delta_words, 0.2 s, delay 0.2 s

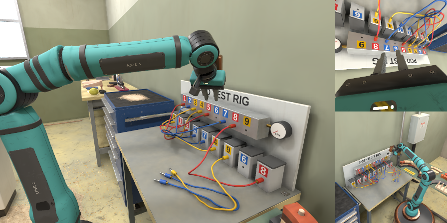R 163 150 695, 29 75 59, -90 0 44, 27. Camera 479, -1 28 96, 100 2 0

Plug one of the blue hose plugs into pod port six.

R left 54 down 9 near 29 tipnear 1 ccw 20
